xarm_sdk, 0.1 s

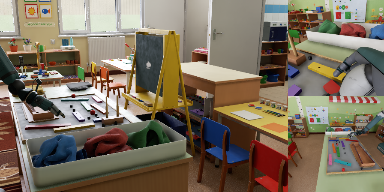R 369 529 74, -14 70 -70, 98 20 1, 26, tips 15 18 124, 15 75 125, 6 43 74. Base. Camera 1856 283 534, -88 41 -25, 42 91 0
arm.set_servo_cartesian([368.7, 529.4, 73.9, 179.5, -45.6, 101.7])
arm.set_gripper_position(232)
arm.move_thumb(14.9, 18.2, 124.3)
arm.move_index(15.2, 75.4, 125.2)
arm.move_middle(6.3, 43.3, 74.2)
base.move(0.0, 0.0, 0.0)

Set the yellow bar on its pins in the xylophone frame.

arm.set_servo_cartesian([402.1, 563.1, 64.3, 180.1, -44.5, 100.9])
arm.set_gripper_position(148)
arm.move_thumb(15.5, 27.4, 123.2)
arm.move_index(15.8, 66.2, 124.2)
arm.move_middle(6.3, 43.3, 73.7)
